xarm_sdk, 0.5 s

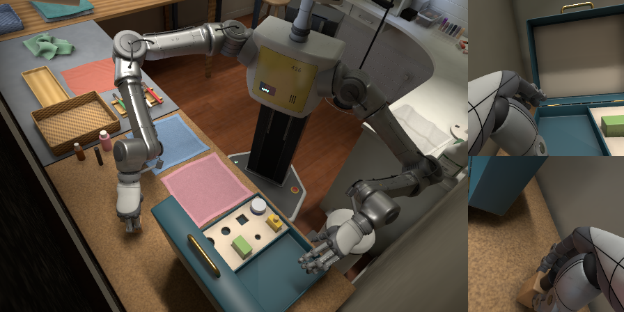R 761 -188 65, 0 0 -100, 88 48 0, 26, tips 15 29 134, 26 71 136, 7 72 135, -11 45 63. L 616 324 151, 27 -54 -80, -94 5 -34, 104, tips 9 10 133, 25 -112 135, 6 -113 135, -11 -113 131. Base. Camera 1119 235 1016, -61 -23 -76, -46 88 11
right.set_servo_cartesian([761.1, -187.8, 65.2, -180.0, 0.0, 118.7])
right.set_gripper_position(216)
right.move_thumb(15.0, 28.7, 134.2)
right.move_index(25.9, 70.7, 135.7)
right.move_middle(6.9, 71.8, 134.7)
right.move_ring(-10.7, 44.6, 62.9)
left.set_servo_cartesian([615.8, 324.1, 150.6, -156.7, -29.6, -104.8])
left.set_gripper_position(850)
left.move_thumb(8.8, 10.0, 133.1)
left.move_index(24.9, -112.4, 134.9)
left.move_middle(6.5, -112.6, 135.3)
left.move_ring(-11.3, -113.3, 131.3)
base.move(0.0, 0.0, 0.0)

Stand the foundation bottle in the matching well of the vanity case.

right.set_servo_cartesian([700.6, -113.4, 118.9, -179.9, -0.3, 122.9])
right.set_gripper_position(94)
right.move_thumb(15.7, 43.0, 130.2)
right.move_index(24.8, 63.0, 133.8)
right.move_middle(6.7, 66.5, 133.0)
right.move_ring(-10.8, 47.1, 60.2)
left.set_servo_cartesian([615.3, 324.3, 151.0, -156.7, -29.6, -104.8])
base.move(0.1, 0.0, 0.0)
